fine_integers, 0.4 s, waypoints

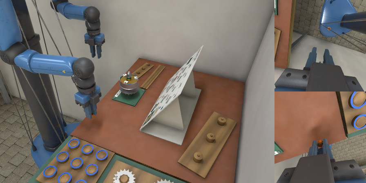R 370 -230 62, 0 0 -100, -32 -95 0, 18. L 215 144 115, 0 0 -100, -100 -4 0, 24. Base. Camera 752 -804 704, -24 75 -62, 95 31 1
36977,-23008,6222,30972,-5011,59,1758,21542,14411,11543,22587,-21784,-10,2385,0,0,0

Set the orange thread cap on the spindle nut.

41912,-9551,13637,31436,323,-5,20,21568,14431,11533,22583,-21781,-8,2385,-5,0,1
